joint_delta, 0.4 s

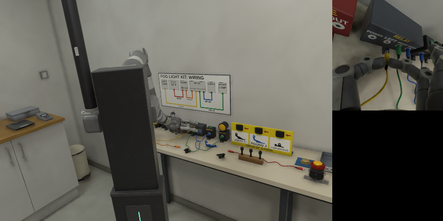R joints -3 76 -9 105 75 -52 67, 571 -234 44, 34 -71 -62, -48 -70 53, 4, tips 0 -16 159, 30 95 176, 0 11 160, -30 95 176. Torso joints 983. Base. Camera -985 -242 733, 95 9 -31, 6 -99 -10

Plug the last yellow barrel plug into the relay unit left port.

R512500496492465513493496t500517489i500500500m500475483r500500500 B500500500
